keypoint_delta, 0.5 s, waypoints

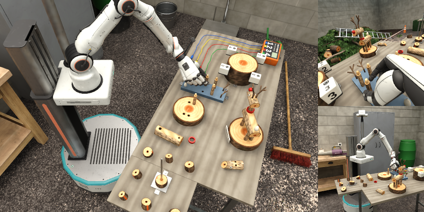R 281 1105 1027, 70 71 7, 10 0 -99, 18, tips 21 38 176, 22 94 178, 9 62 105, -14 57 94, -30 56 84. Base. Camera 2026, 0 80 60, 100 0 0

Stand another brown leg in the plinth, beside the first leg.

R499501500503498489500498511t500507500i501489500m500500500r500500499l500500500 B500500500
